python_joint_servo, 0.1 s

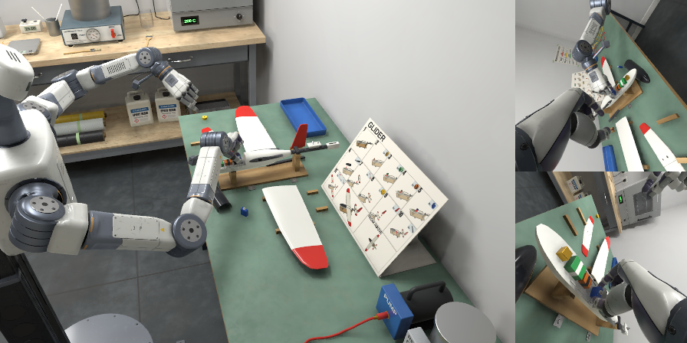R joints 60 6 -58 77 42 -55 -30, 670 110 108, 55 -2 -83, 19 98 11, 8, tips 15 32 124, 15 64 125, 7 45 63, -10 42 56, -22 42 51. L joints 62 69 -46 102 106 -62 -73, 579 300 238, 58 -4 -81, -4 100 -7, 13, tips 15 -28 124, 15 -67 125, 6 -44 74, -10 -40 66, -21 -39 60. Torso joints 703. Base. Camera 228 -1019 1000, 33 71 -62, 91 -42 -1
right.servo_j([1.053, 0.098, -1.011, 1.337, 0.738, -0.960, -0.525])
right.gripper.move(0.008)
right.move_thumb(0.015, 0.032, 0.124)
right.move_index(0.015, 0.064, 0.125)
right.move_middle(0.007, 0.045, 0.063)
right.move_ring(-0.010, 0.042, 0.056)
right.move_little(-0.022, 0.042, 0.051)
left.servo_j([1.086, 1.197, -0.795, 1.772, 1.842, -1.074, -1.272])
left.gripper.move(0.013)
left.move_thumb(0.015, -0.028, 0.124)
left.move_index(0.015, -0.067, 0.125)
left.move_middle(0.006, -0.044, 0.074)
left.move_ring(-0.010, -0.040, 0.066)
left.move_little(-0.021, -0.039, 0.060)
torso.move(0.703)
base.move(0.000, 0.000, 0.000)

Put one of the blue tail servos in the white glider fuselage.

right.servo_j([1.088, 0.070, -1.008, 1.273, 0.799, -1.010, -0.551])
right.gripper.move(0.000)
right.move_thumb(0.016, 0.045, 0.120)
right.move_index(0.017, 0.052, 0.121)
right.move_ring(-0.010, 0.042, 0.057)
right.move_little(-0.022, 0.042, 0.050)
left.move_thumb(0.015, -0.027, 0.124)
left.move_index(0.015, -0.066, 0.125)
left.move_middle(0.006, -0.043, 0.074)
